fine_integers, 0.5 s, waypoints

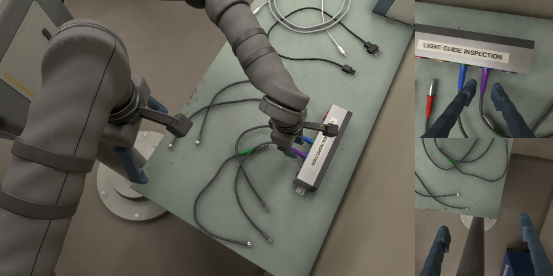R 392 -139 327, 0 0 -100, 0 -100 0, 124. L 700 1 69, 28 1 -96, -30 -95 -10, 27. Camera 570 -287 829, -13 33 -93, 98 21 -7
39171,-13930,32730,-31401,25,8,12400,69980,95,6924,-30170,4942,-4359,2730

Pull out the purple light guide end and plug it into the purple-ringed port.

39174,-13932,32728,-31398,29,11,12400,71330,-82,3861,-30175,4933,-4387,2730
